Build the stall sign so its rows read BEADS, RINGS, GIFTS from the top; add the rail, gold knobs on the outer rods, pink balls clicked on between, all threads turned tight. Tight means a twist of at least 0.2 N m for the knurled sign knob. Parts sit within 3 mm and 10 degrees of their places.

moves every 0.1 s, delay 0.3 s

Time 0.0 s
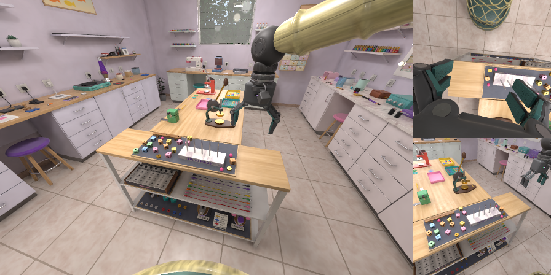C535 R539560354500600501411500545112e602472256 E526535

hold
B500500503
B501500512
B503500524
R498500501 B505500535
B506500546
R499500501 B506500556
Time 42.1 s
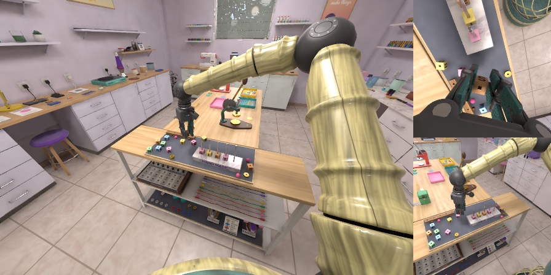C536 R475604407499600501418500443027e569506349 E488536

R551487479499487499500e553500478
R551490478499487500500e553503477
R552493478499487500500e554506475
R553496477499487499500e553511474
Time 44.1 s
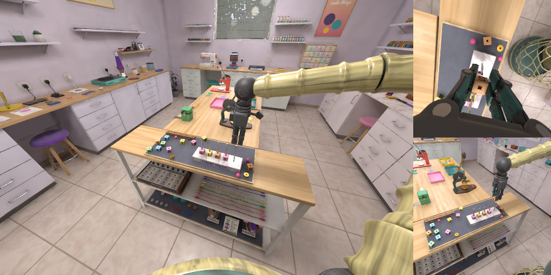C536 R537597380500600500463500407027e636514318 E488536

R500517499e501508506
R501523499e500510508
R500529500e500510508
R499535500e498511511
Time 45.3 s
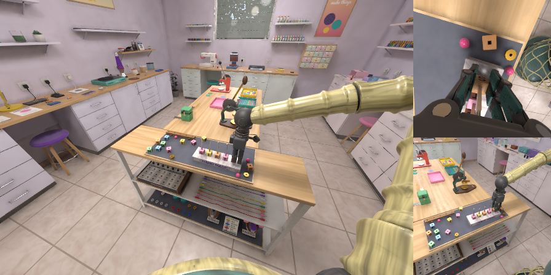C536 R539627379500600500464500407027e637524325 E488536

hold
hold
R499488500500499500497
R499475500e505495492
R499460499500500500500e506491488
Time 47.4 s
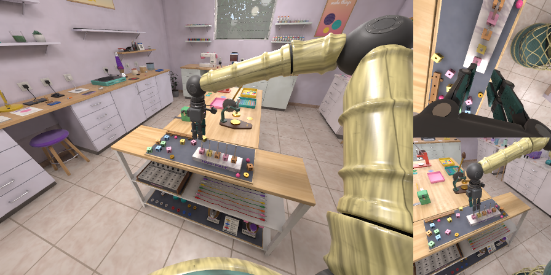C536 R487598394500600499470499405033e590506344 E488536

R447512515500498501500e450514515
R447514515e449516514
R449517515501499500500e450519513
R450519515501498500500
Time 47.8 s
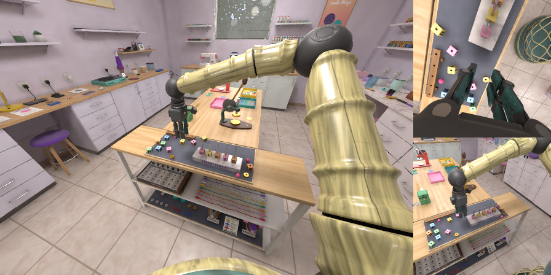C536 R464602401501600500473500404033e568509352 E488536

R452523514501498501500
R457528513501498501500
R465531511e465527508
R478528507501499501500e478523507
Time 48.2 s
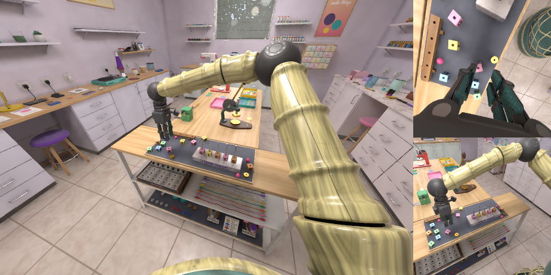C536 R442608407501600499475499403033e545517358 E488536

R490523504e489515505
R498512502e497507503
R499505500
R500502500
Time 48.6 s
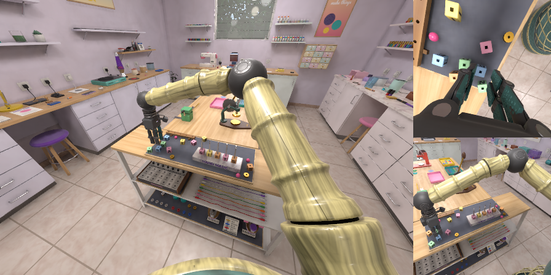C536 R427621411501600499478499403033e530528361 E488536

hold
hold
hold
R500508500
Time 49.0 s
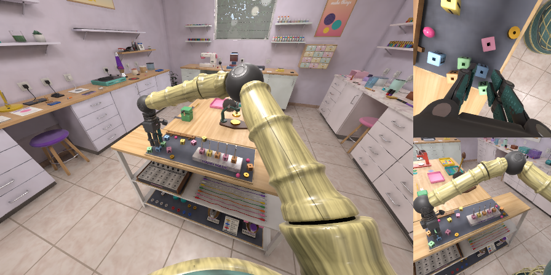C536 R426624412500600500478500403033e529530362 E488536

R501517501500499500500
R501521501
R500518500
R500512499
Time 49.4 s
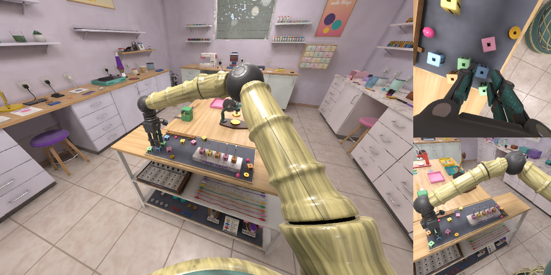C536 R426625412500600500478500403033e528530362 E488536

R500506499
R500502500
hold
R499500500500500500467
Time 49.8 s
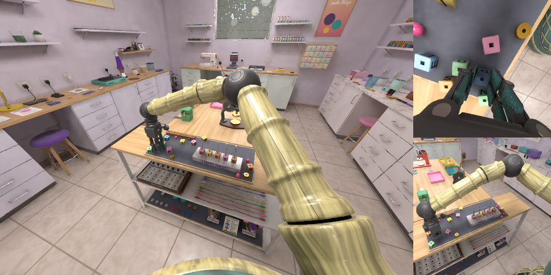C536 R426633412500600500479500402033e527534363 E488536

hold
hold
hold
hold
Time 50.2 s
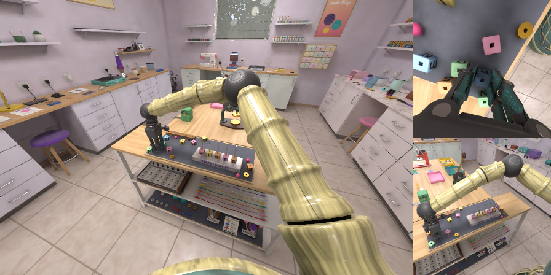C536 R426634412500600500478500402028e527534363 E488536

hold
R501489499e504496499
R504478499500501500500e508489497
R518469497500502500500e520480496
R532468493500503500500e533474494
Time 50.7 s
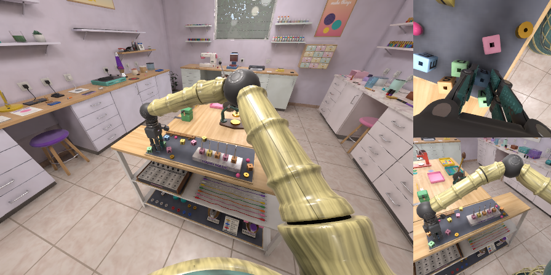C536 R426633412500600500479500402027e527534363 E488536

R542469492500503500500e542472493
R546471491500503499500e545475492
R546473490499503499500
R547475490499503499500
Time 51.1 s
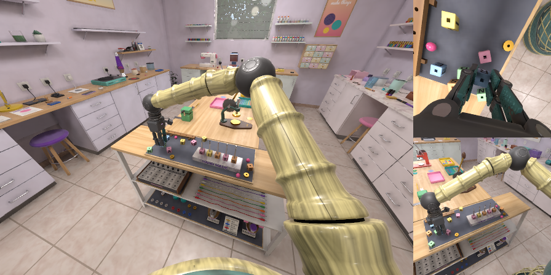C536 R435621410499600501475500403027e536526361 E488536

R548475490499503500500
R548475490499502500500e548483486
R548477490499502499500e547487485
R549478490500503499500e546487483
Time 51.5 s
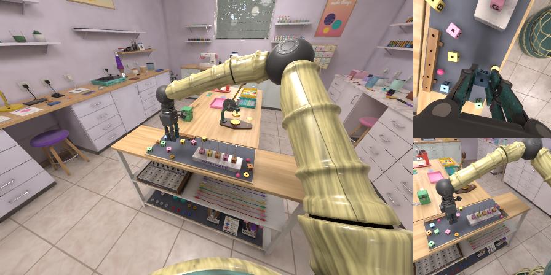C536 R456609406500600501471500404027e555515357 E488536

R548479490500503499500e544488481
R544480491499503499500e540490482
R533486493499503499500e530494486
R522493496
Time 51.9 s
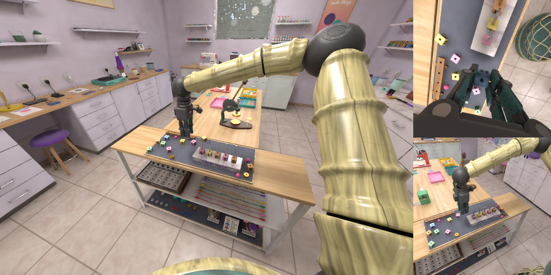C536 R476600401499600501467501406027e576508350 E488536

R511499498500501499500
R504502499500501500500
hold
R500501500
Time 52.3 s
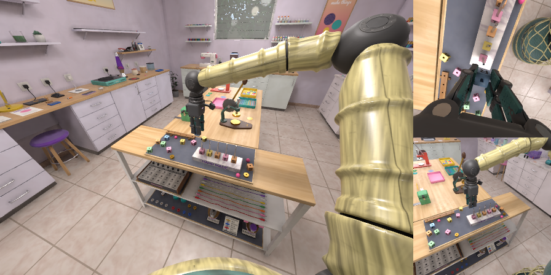C536 R489594399500600500464500407027e590505343 E488536

hold
hold
R506504498
R511507497
R510508497500501500500
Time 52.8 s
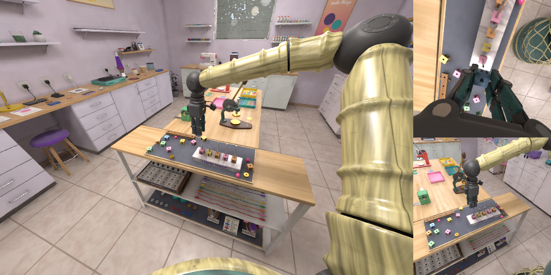C536 R489595398500600500463500407027e591505343 E488536

R505509498
R501511499
R500512500
R500516500e500508506
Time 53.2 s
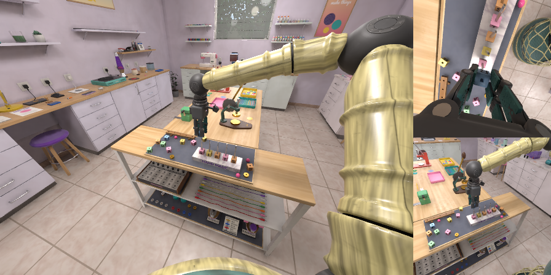C536 R492598398500600500463500407027e593506342 E488536

R500522500e500510508
R500528500e498511509
R500531499e496511509
R500528499e496510508
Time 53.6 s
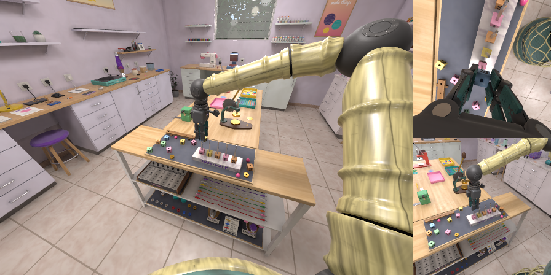C536 R493603398500600500463500407027e593508344 E488536

R500521500
R500512500
R499506500500500500510
R499503500500500500509
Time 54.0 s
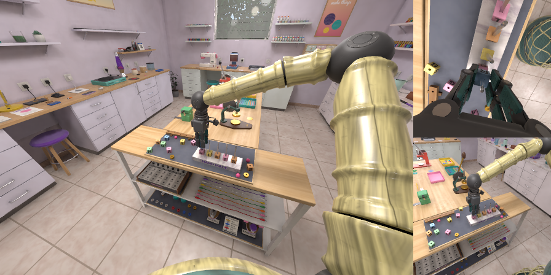C536 R493616397500600500463500407027e592512348 E488536

hold
R500500499
hold
hold
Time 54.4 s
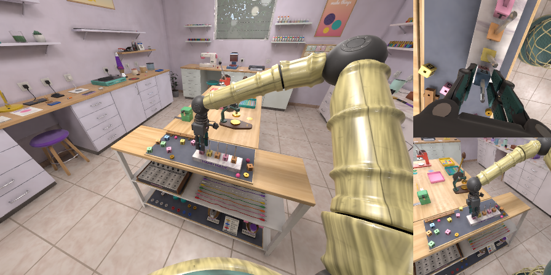C536 R493620398500600500463500407034e591514349 E488536

hold
R500489500500500500504
R500477500
R500464500e505489490
R498458501e504488490
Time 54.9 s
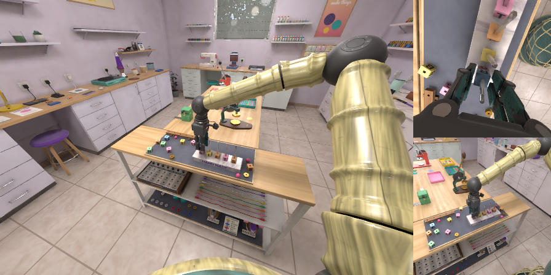C536 R493620397500600500463500407037e591514349 E488536

R490462509500497500500e493491496
R480472519500495499500e480497505
R471493527500494499500
R466510532500493500500
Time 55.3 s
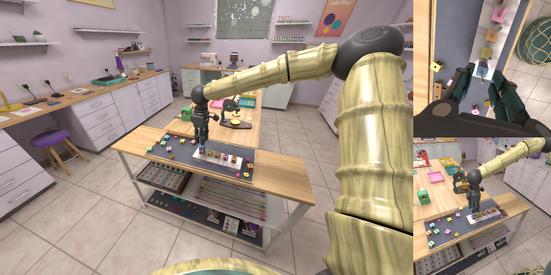C536 R493606398500600500463500407040e593509345 E488536

R465521533500493500500
R465525533500494500500e460524524
R466528531500495500500e462527523
R468530530501495501500e464527520
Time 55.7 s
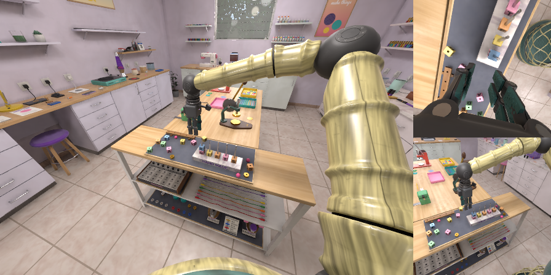C536 R482601408500600500471500404041e582510350 E488536

R472532527501494501500e466527517
R476531522501495500500e471526514
R483527516501496500500
R491520509
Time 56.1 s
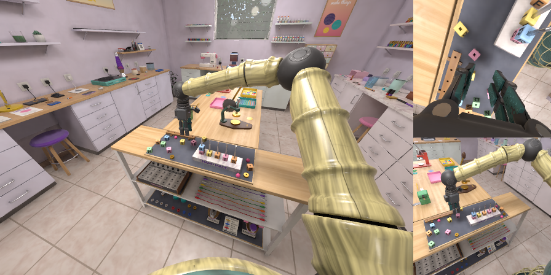C536 R468612422500600499479499402041e564521359 E488536

R497512503501498501500
hold
R500502500
hold
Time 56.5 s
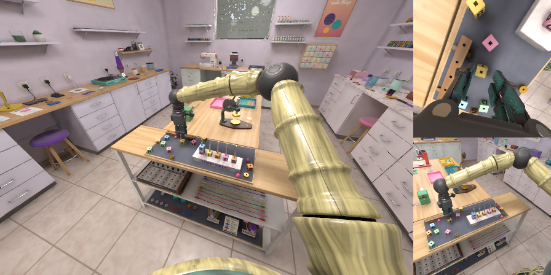C536 R461623429501600499485499401041e555530364 E488536

hold
hold
R500508500500501500500
R499517500
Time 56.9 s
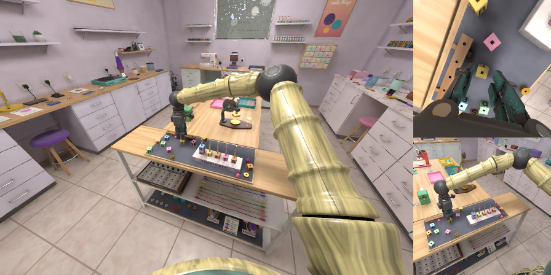C536 R460624429500600500486500401041e555531364 E488536

R499521500
R500518500
R500511499e500507503
R500506499e501505502
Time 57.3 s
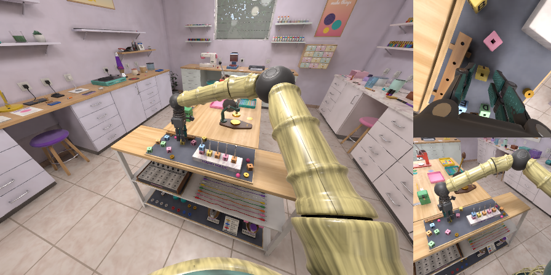C536 R460629429500600500485500401040e554532365 E488536

R500503500e500502501
Re500501500
hold
R500499499500501500460
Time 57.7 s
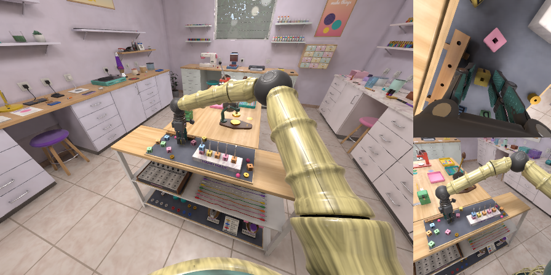C536 R460634429500600500485500401041e554535366 E488536

hold
hold
hold
hold
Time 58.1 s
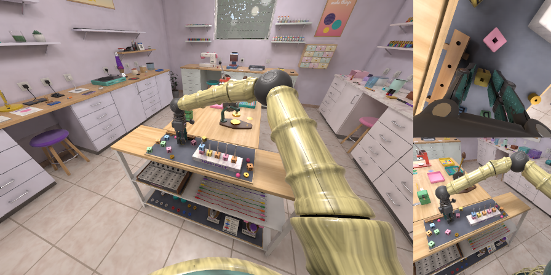C536 R460634429500600500484500401029e554535366 E488536

hold
R501491499
R504480496500501500500
R511469490500502500500
R517463485500503500500e523475489
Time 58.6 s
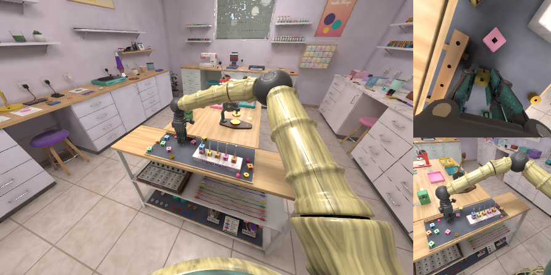C536 R460634429500600500484500401027e554535366 E488536

R522461481500504500500e529473486
R525462478500504499500e532474484
R527465476499504499500
R529466475499504500500
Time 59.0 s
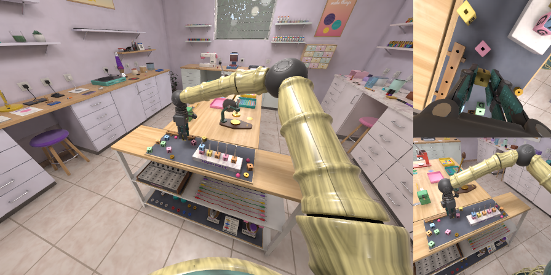C536 R466620424499600501481500402027e560527362 E488536

R530468474499504500500
R531469473499504499500
R532472472499505499500e536483478
R533475472499505500500e538486477
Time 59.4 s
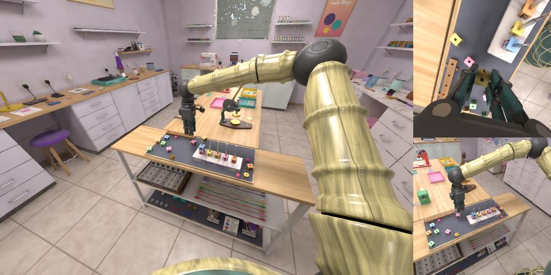C536 R478605414499600501475501403027e575515355 E488536

R533481473499505500500e536488477
R531488474499505499500e533491480
R521499481499504499500
R511508489499503499500
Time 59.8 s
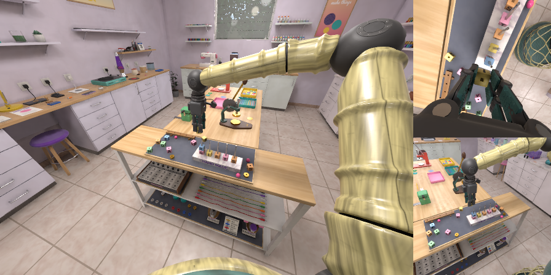C536 R492593402499600501468500405027e590507344 E488536

R504511496
R501507499
hold
hold
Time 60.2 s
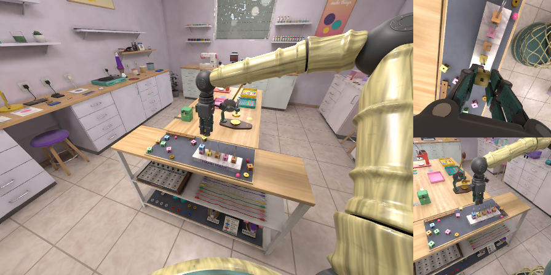C536 R500594395500600500463500407027e600505338 E488536

hold
R505505498
R510509496
R510510496
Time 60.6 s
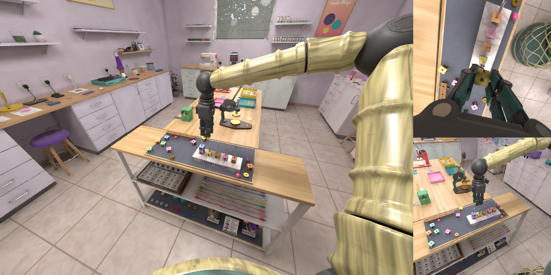C536 R500595395500600500463500407027e600505339 E488536

R506509497
R502510499
R500512499e501506504
R499516500e501508505
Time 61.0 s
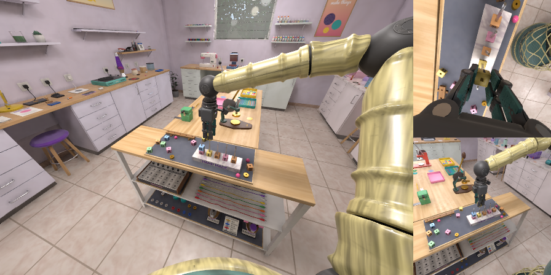C536 R503599393500600500463500407027e603506338 E488536

R500521500e499508506
R500527500e498508507
R499531499e497510509
R500528500e496510509
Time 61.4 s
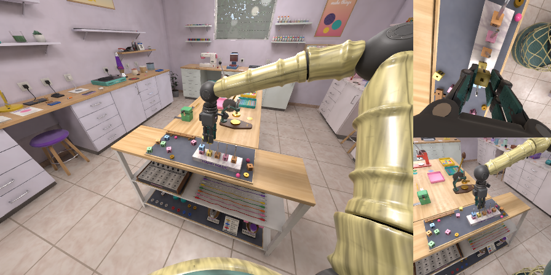C536 R503605393500600500463500407027e603508340 E488536

R500521500e499507506
R500512499
R500506499501500501510
R500502500500500500509
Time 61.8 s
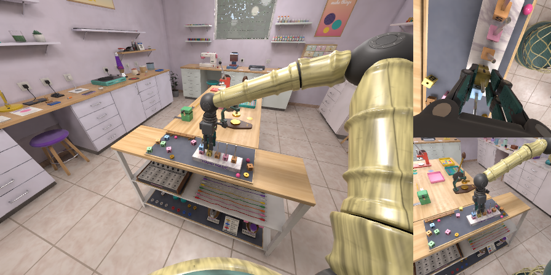C536 R504617393500600499463500407027e602512343 E488536

hold
hold
hold
hold
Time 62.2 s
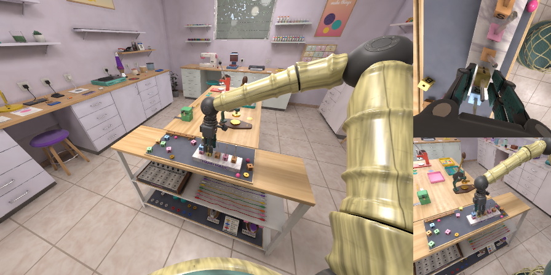C536 R504620393500600500463500407036e602514344 E488536

R499489500500500500504
R499476500
R499461499e507488488
R497454500e505487488
R482462503500496500500e489488497
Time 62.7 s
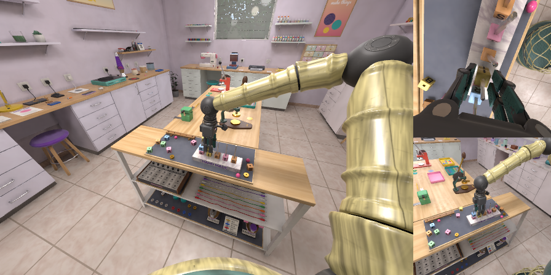C536 R504618393500600500463500407037e602513344 E488536

R463476507500491500500e470492509
R450493509500489500500e458498517
R446503509500490500500e453503521
R447508509500491500500e452507521
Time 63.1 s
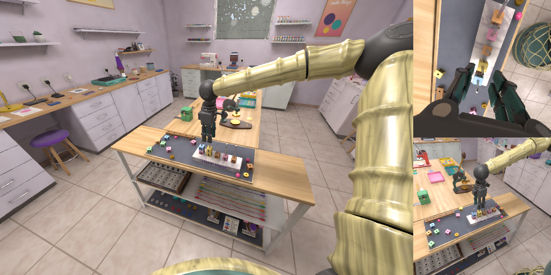C536 R500601394500600500465500406041e601508340 E488536

R447511509500492500500e451509520
R446514509500492500500e451511518
R446514509501492501500e451513517
R447515508501492501500e452516515
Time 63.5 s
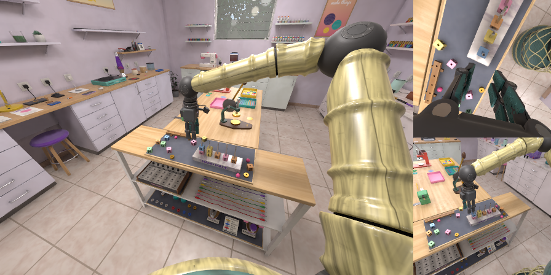C536 R479600398500600500480500402041e582508348 E488536

R448516508501492501500e453517513
R447517509500492501500e451520512
R448518509500493500500e450521510
R448519509501492500500e451523508
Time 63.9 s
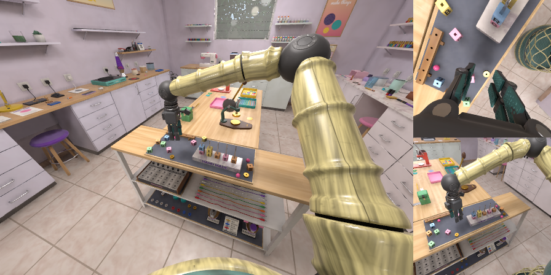C536 R456606402500600500492500400041e561514356 E488536

R449519509501492501500e452524506
R452521508501492501500e454526505
R456522507501492501500e458527503
R468519505501492501500
